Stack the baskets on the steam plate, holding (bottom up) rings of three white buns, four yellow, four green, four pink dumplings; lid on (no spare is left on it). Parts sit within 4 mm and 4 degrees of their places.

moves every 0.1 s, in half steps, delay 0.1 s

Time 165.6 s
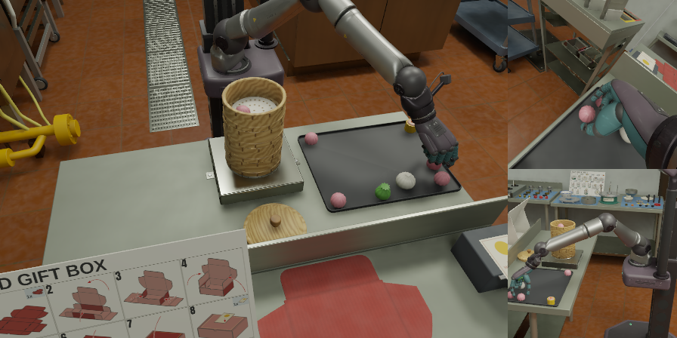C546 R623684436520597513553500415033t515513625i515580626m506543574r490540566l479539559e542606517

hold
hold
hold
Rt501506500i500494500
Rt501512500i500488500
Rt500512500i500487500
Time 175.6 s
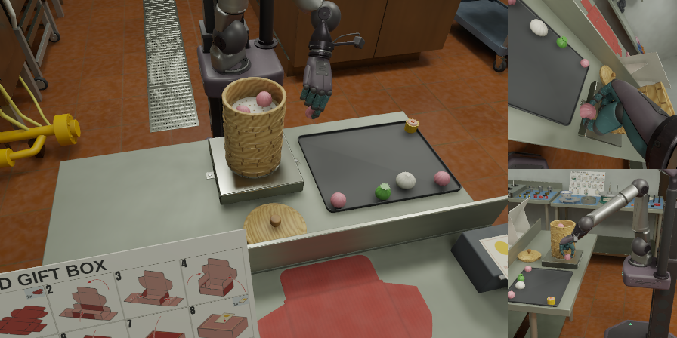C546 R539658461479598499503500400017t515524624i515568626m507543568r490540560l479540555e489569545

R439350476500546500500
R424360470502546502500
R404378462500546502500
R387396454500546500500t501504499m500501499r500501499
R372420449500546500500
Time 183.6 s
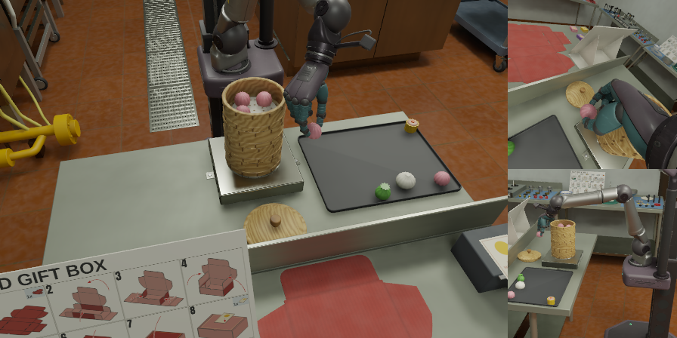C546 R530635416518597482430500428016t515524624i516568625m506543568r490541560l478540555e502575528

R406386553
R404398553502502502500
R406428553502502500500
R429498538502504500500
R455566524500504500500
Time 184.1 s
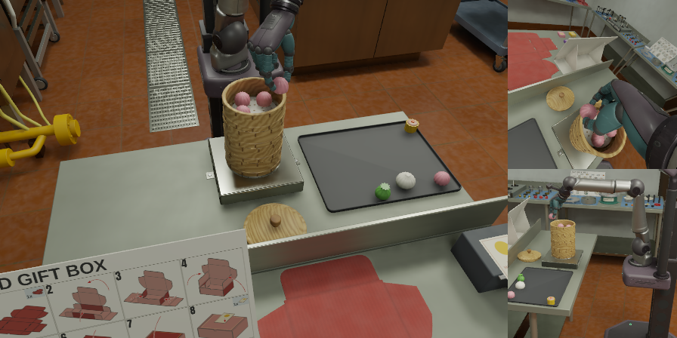C546 R510614426517597483429500430016t515525624i516568625m506543568r490541560l478540555e489569540

R481608509
R495612505
R498594502
R498572502
R498544502
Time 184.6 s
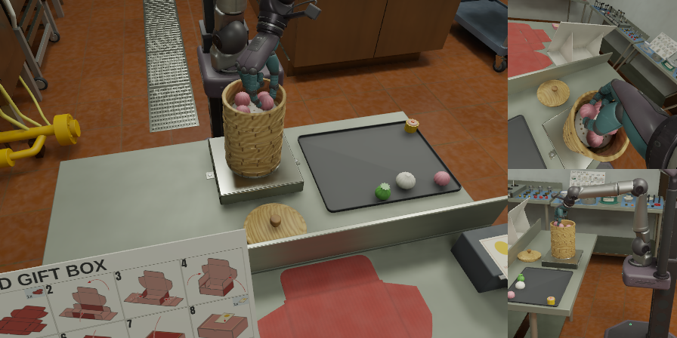C546 R505631429517597482428500431016t515525624i516568625m506543568r490541560l478540555e487569543

hold
hold
hold
hold
Rt501502500i500498500
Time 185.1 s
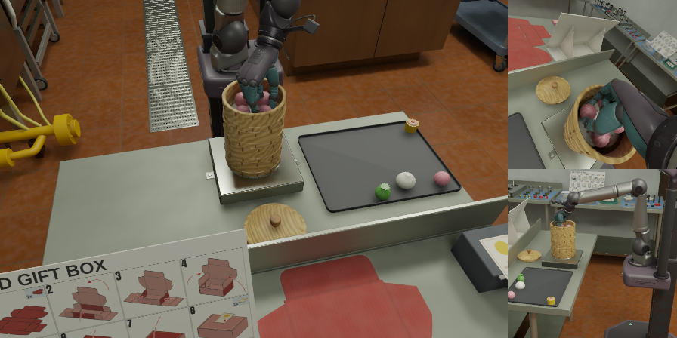C546 R505636429517597482428500431016t515525624i516568625m506543568r490541560l478540555e488569542

R498500500t499500500i500500501
Rt500498500i500502500
R498498500t500496500i500504500
R498490502t500490500i500510500m500500502r500500501l500500501
R496482503m500500504r500500502l500500502
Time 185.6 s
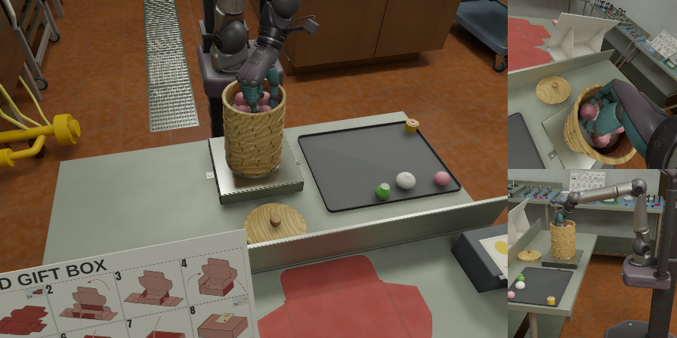C546 R505636429517597482428500431021t515521624i515572625m506543568r490541560l478540555e488569542

Rm500500505r500500503
Rt500498500l500500502
R498496502m500500502r500500502
Rr500500502l500500502
Rm500500501
Rr500499502
R498496502l501499501
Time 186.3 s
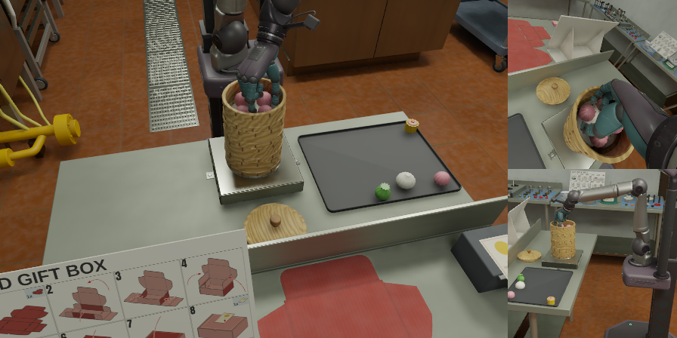C546 R505634429517597482428500431033t515514624i515579626m506543574r490541565l478540559e487569542

R498490500e500490500
R498480500e500480500
R498468500e502466500
R498456502e500456500
R498444502e500448502
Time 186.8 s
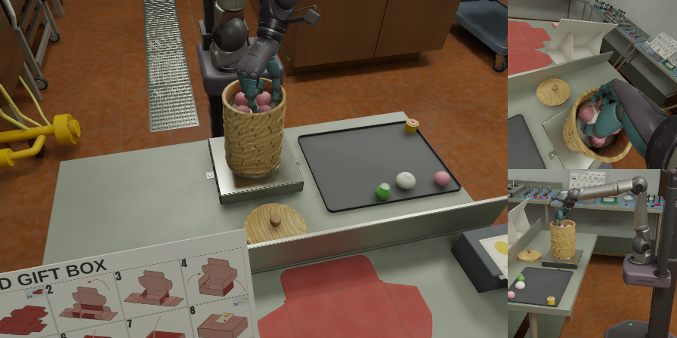C546 R505631429517597482428500431033t515514624i515579626m506543574r490540566l479539560e487566542

R496434503e498444502
R496432503e498444502
R498438502e498444500
R498440502e500444500
R498440500e500444500
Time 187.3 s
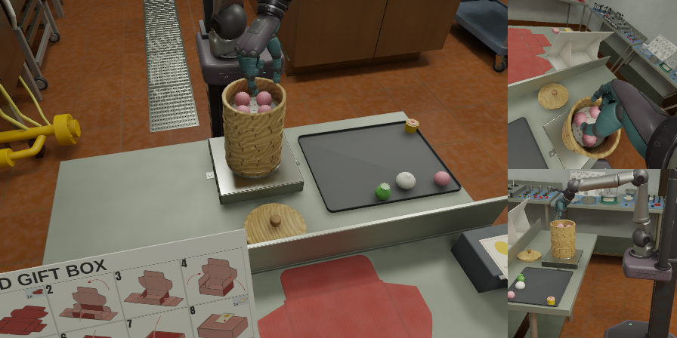C546 R505618429517597482428500431033t515514624i515579626m506543574r490540566l479539560e487555543

R498444500e500444500
R498444502e500444500
R498444502e500444500
R498444502e500444500
R496442503e500444500
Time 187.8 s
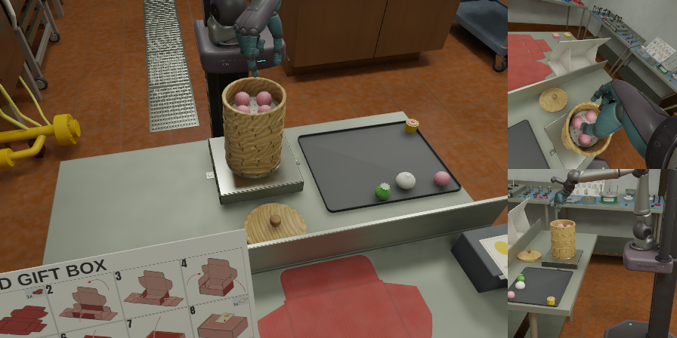C546 R505606429517597482428500431033t515514624i515579626m506543574r490540566l479539560e487544543

R496442503e500444500
R496444503e500444500
R498446502e500444500
R498446500e502444498
R498442500e500444500
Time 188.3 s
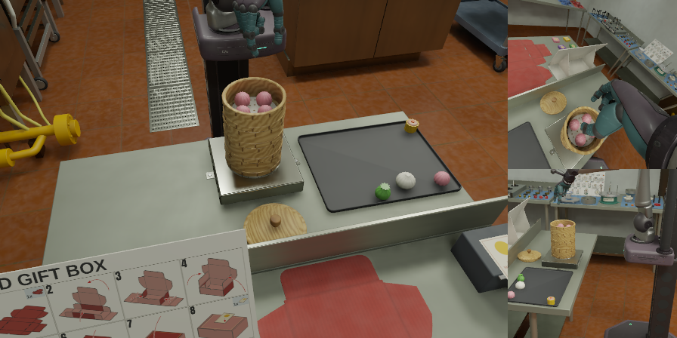C546 R505595429517597482428500431033t515514624i515579626m506543574r490540566l479539560e487532543

R498444500e500444500
R498442502e500444500
R498442502e500444500
R498444502e500444500
R496444503e500444500
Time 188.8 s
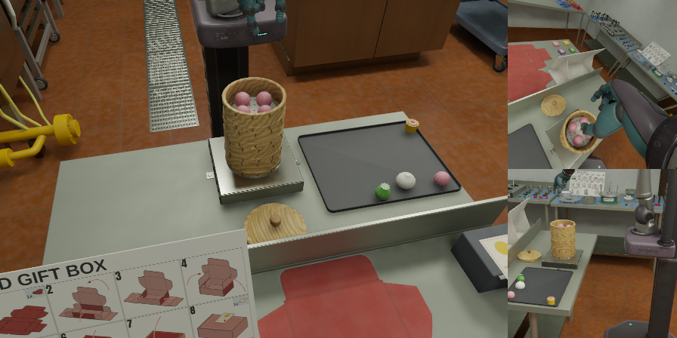C546 R505583429517597482428500431033t515514624i515579626m506543574r490540566l479539560e487521543

R496450503e500444500
R496458503e502448500
R498470502e502462498
hold
hold
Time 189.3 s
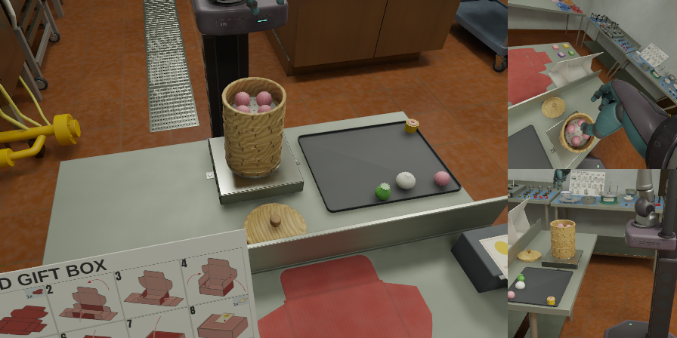C546 R505575429517597482428500431033t515514624i515579626m506543574r490540566l479539560e488510542

hold
R496496503
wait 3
R501520480t500502500i500498500
R502548455502502502500t500506499i500495499m500500498r500501498l500500498
R506584430505502505500t500502500i500498500m500501500r499500500l501500500
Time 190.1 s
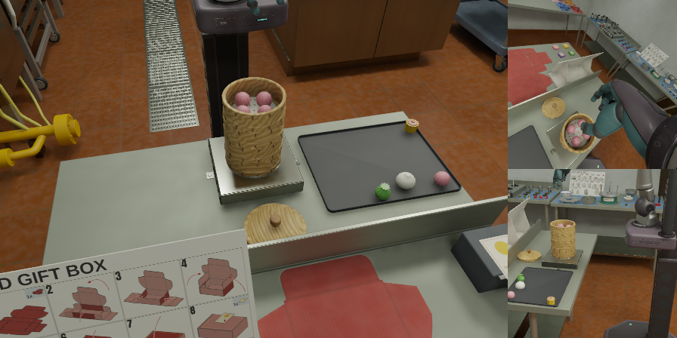C546 R505576428517597482428500431031t515515624i515578626m506543574r490540566l479539559e488509542

R508612415507504507500t500505500i500495500m500500499r500500498l500500499
R509628411507504507500t500501500i500499500m500500501r500500501l500500501
R509634411507506507500t500505499i500495499m500500499r500501499l500500499
R508636413507506507500t500499500i500501500m500500501r500500501l500500501
R508636413507506507500
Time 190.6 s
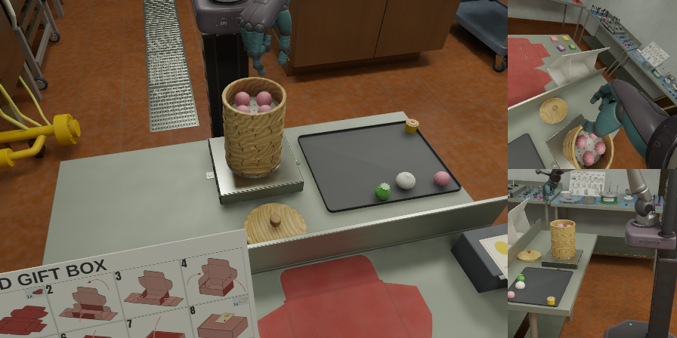C546 R507600410511599487426500433023t515520624i516573625m506544573r490541565l479539559e501517522

R508638413507504507500
R508638415507504507500
R507640420507504507500
R506644426507506507500
R505648434507506505500
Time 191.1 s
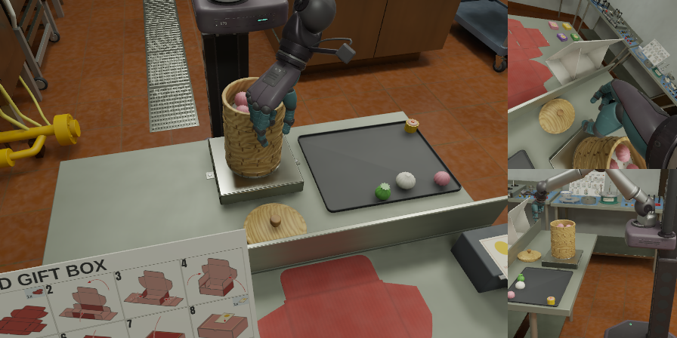C546 R509628393506600493423500436026t515518624i516575625m506543574r490540566l479539559e512536498

R505652444507506505500
R503646459507504505500
R503638471505504505500
R501616484505502505500
R499594492503502504500
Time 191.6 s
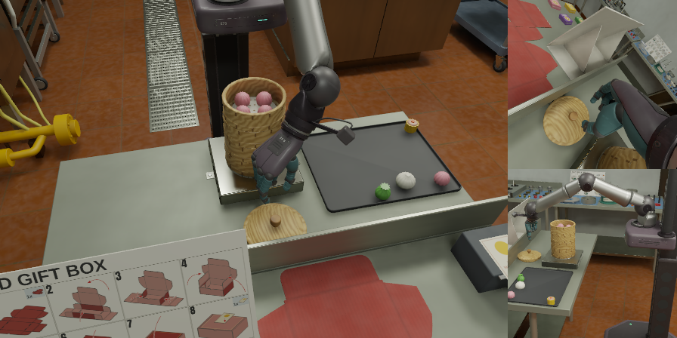C546 R511659383501600499421500439026t515518624i516575625m506543574r490540566l479539559e517562481

R498558498
hold
R498508500500500500500
hold
hold
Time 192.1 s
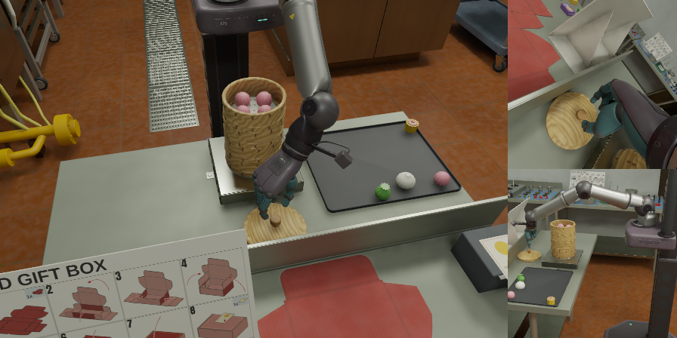C546 R511669382500600500420500439026t515518624i516575625m506543574r490540566l479539560e518573477

hold
R501518504
R501538504
R501552504
R500550502
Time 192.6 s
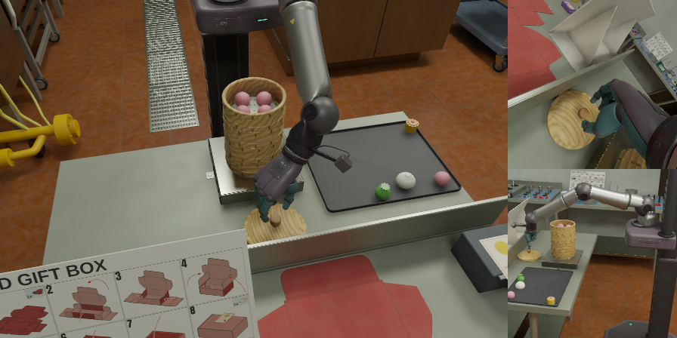C546 R511673382500600500421500439026t515518624i516575625m506543574r490540566l479539560e518575477

R498534502
hold
hold
hold
Rt500506500i499495500
Rt500512500i500489500
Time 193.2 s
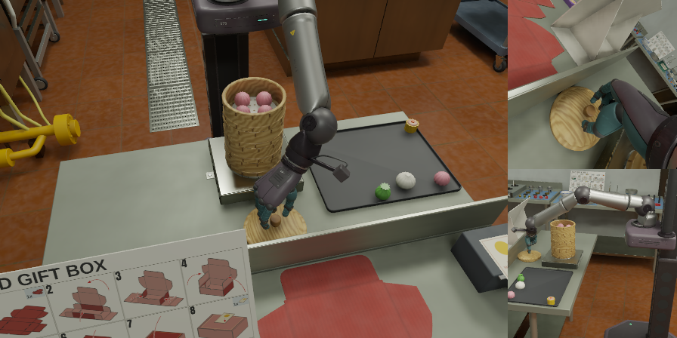C546 R511678382500600500420500439026t515518624i515575625m506543574r490540566l479539560e518580476

Rt500512500i500488500
Rt500510500i501488500
Rt500500499i500498499
Rt501504498i501494497m500500498r500500498l500500498
R498494502t501508497i501492496m500500497r500500497l501500497
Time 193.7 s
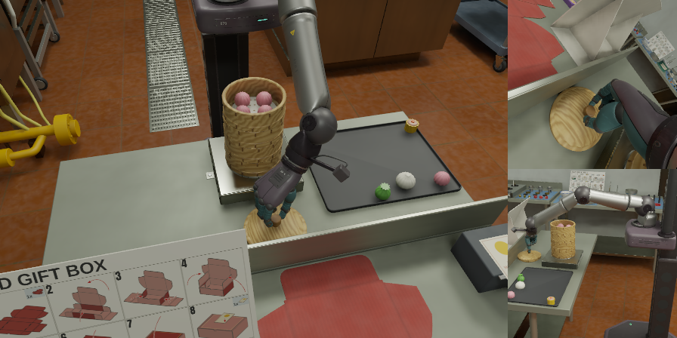C546 R511678382500600500420500439011t515528624i515564626m506544574r490540566l479539559e518580476

R498472502i501493498m500500497r500500497
R498444502t501509498i501493498m500500497r500500497l501501497
R498410502m500500497r500500497
R497386505i501492498m500500497r500500497l500500498e489424516
R497370507m500500497r500500497l500500498e485416521
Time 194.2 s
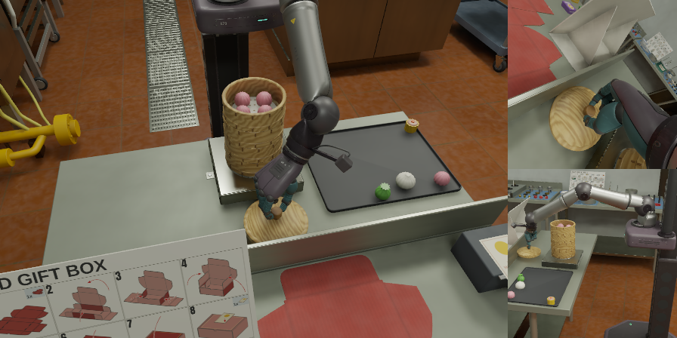C546 R511669382500600500421500439010t515529624i516564625m506544569r490540561l479540555e518575477

R495364509
R496362511500496500500m500500497r500501497l500501498
R494364515500492500500
R494364521500488500500m500500497l500501498
R493366528500488500500m500501498r499501499l500501499
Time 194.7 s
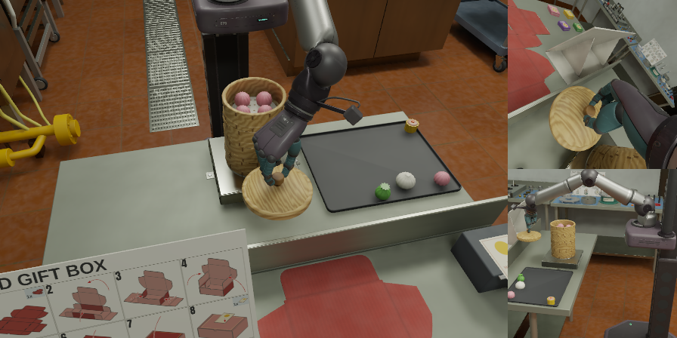C546 R511642384500600500422500437010t515529624i516564625m506544565r491541557l479541552e516556483

R490368536500486500500
R488374547502486500500
R481390568502486500500r500502499
R477412589500486500500
R472442612500486500500
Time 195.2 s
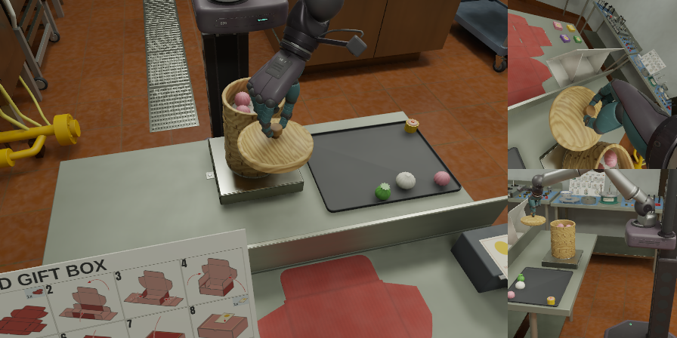C546 R509616393500600500429500430011t515529624i516564625m506545563r490542556l478542551e511537495

R471468625500486500500
R468486631502486500500
R468494633502486500500
R469496629502486500500
R470500623500486500500
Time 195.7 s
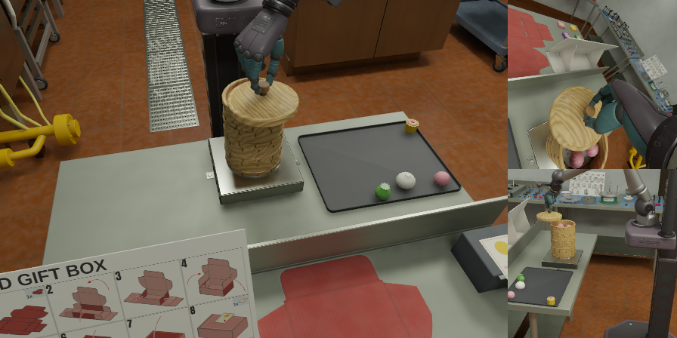C546 R503611418500600500436500423011t515529624i516564625m506545563r490543556l478542551e504520517

R477508601500488500500
R481516576
R489514544
R494508521
hold
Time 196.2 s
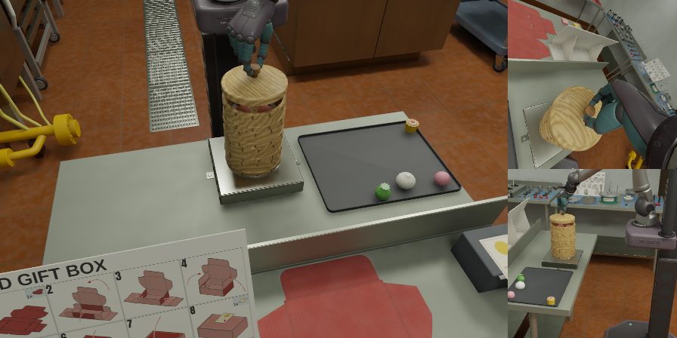C546 R499613435500600500441500419011t515529624i516564625m506545563r490543556l478542551e497512532

hold
hold
R496510501
R496522501
R496530501e507506483
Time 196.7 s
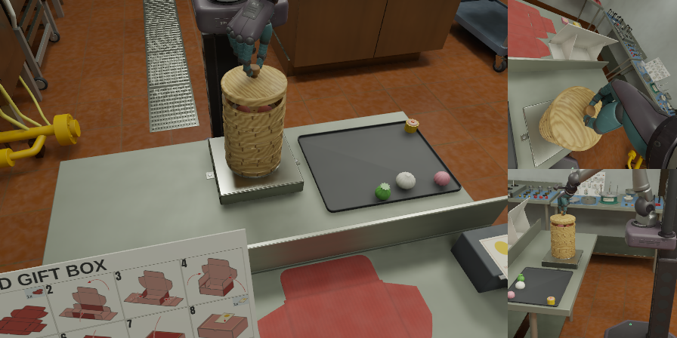C546 R499614436500600500441500419011t515529624i516564625m506545563r490543556l478542551e497512532

R498530502
R498522502
hold
R498502502
hold
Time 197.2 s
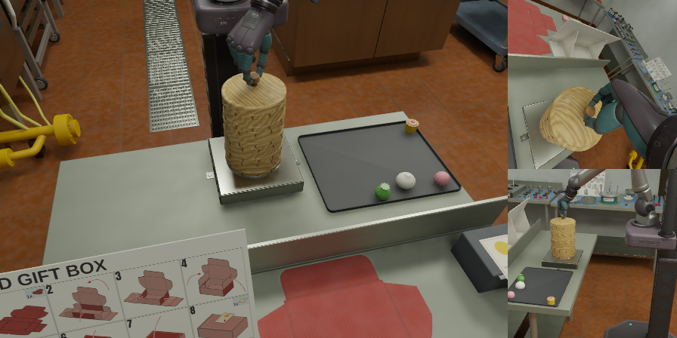C546 R499618435500600500441500419011t515529624i516564625m506545563r490543556l478542551e499513529

hold
R498500502t500504499i500496499
R498502502t500499500i500499500
Rt500498500i500502500
R496494503t500496500i500504500
R496460503t500489500i500511500m500500502r500499502l500499501
R497424509t500488500i500513500m500499506r500497503l500499504
R493404532i500509500m500500506r500499505l500499503
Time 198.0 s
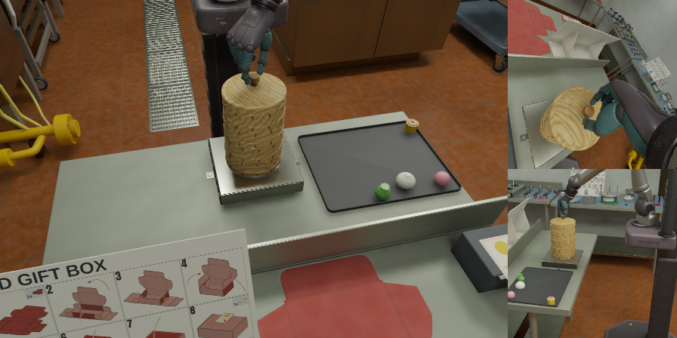C546 R499616435500600500441500419023t515521624i515573625m506545564r490542557l478541552e498513530

R488406561m500500506r500499503l501499505
R485430580m500500505r500500502l500500503
R484454584t500499501m500499504r500500502l500500503
R488478561r500500502
Rr500500502
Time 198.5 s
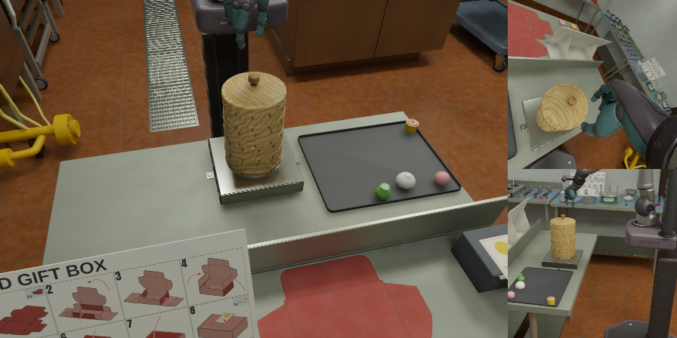C546 R497600448500600499441500419032t515514624i515579625m506544573r490541562l478540558e486509545

Rr500500502l501500501
Rr500500502
Rr500500502
Rl500499501
Rr500499501
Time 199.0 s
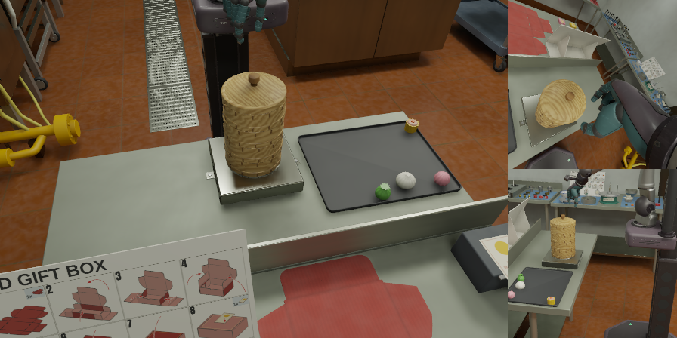C546 R496600450500600500441500419032t515514625i515579625m506543574r490541565l479540559e483508549

hold
hold
hold
hold
hold
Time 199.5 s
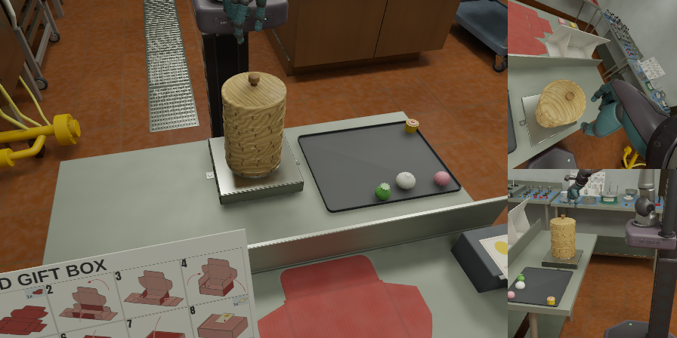C546 R496600450500600500441500419032t515514625i515579625m506543574r490540566l478539560e483508549

done
